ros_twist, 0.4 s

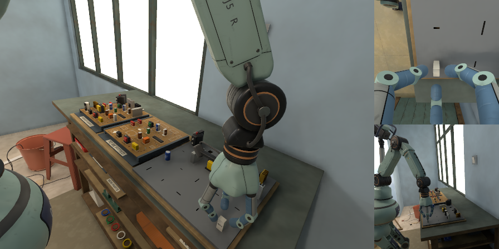R 335 -302 871, 0 -1 -100, 86 -50 0, 30, tips 0 -23 147, 20 11 146, -20 11 147. Base. Camera 64 -404 1197, 69 59 -42, 68 -73 9

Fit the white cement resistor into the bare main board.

twist: {linear: {x: 0.000, y: -0.001, z: -0.044}, angular: {x: 0.00, y: 0.00, z: 0.00}}
gripper: {position: 0.026}
thumb: {thumb_x: 0.000, thumb_y: 0.002, thumb_z: -0.001}
index: {index_x: -0.003, index_y: -0.001, index_z: -0.001}
middle: {middle_x: 0.003, middle_y: -0.001, middle_z: -0.001}
cmd_vel: {linear: {x: 0.000, y: 0.000}, angular: {z: 0.000}}
